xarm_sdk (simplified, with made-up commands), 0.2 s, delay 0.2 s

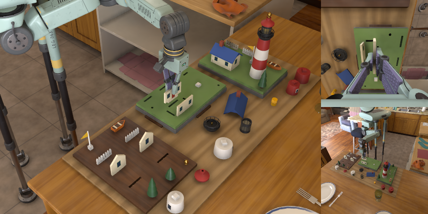R 602 424 128, 0 0 -100, -93 -38 0, 5. Base. Camera 1515 -68 996, -66 32 -68, 44 90 0
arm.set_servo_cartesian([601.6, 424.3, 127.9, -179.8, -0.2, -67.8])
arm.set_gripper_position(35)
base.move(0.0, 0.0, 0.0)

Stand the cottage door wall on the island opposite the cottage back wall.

arm.set_servo_cartesian([582.3, 437.8, 94.8, -179.9, -0.1, -67.8])
arm.set_gripper_position(0)
